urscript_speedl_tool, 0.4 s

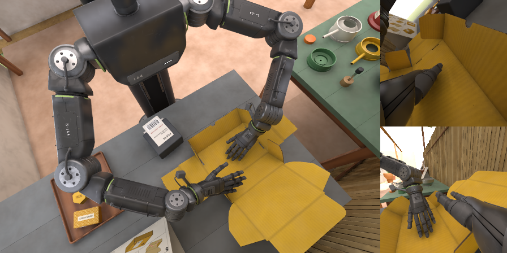R 55 695 119, 22 69 69, 98 -17 -14, 41, tips 58 74 73, 29 123 78, 5 132 82, -19 123 80, -42 104 69. L 172 798 251, 11 99 8, 73 -14 66, 24, tips 47 -87 63, 22 -118 84, 4 -129 85, -14 -120 84, -33 -104 71. Base. Camera 800, -5 92 38, 100 6 0

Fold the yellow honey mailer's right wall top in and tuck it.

speedl(in_tool([-0.046, 0.015, 0.007, 0.00, 0.00, -0.01]), a=5) # right
rq_move(125) # right
set_thumb([0.000, 0.000, 0.000]) # right
set_index([0.000, 0.000, 0.000]) # right
set_middle([0.000, 0.000, 0.000]) # right
set_ring([0.000, 0.000, 0.000]) # right
set_little([0.000, 0.000, 0.000]) # right
speedl(in_tool([0.000, 0.000, 0.000, 0.00, 0.00, 0.00]), a=5) # left
rq_move(225) # left
set_thumb([0.000, 0.000, 0.000]) # left
set_index([0.000, -0.002, -0.004]) # left
set_middle([0.000, 0.000, 0.000]) # left
set_ring([0.001, 0.006, 0.006]) # left
set_little([0.000, 0.000, 0.000]) # left
set_base([0.000, 0.000, 0.000])
